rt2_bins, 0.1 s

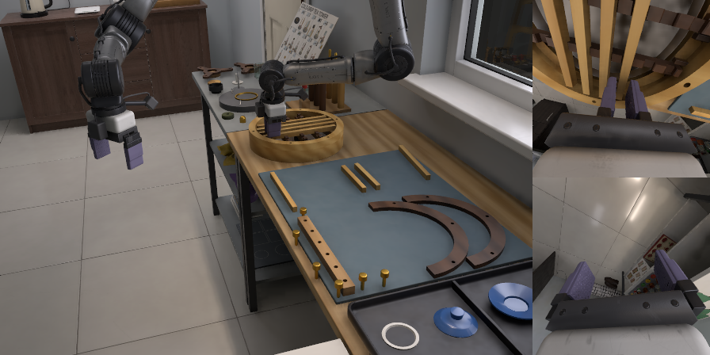R 558 -85 198, 0 0 -100, 0 100 0, 94. L 29 -40 73, -10 -11 -99, 64 76 -15, 18. Base. Camera 1213 772 669, -72 -51 -46, -56 83 -4

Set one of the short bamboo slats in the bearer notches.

0 128 128 128 128 128 128 0 135 134 131 128 126 117 206 128 128 128
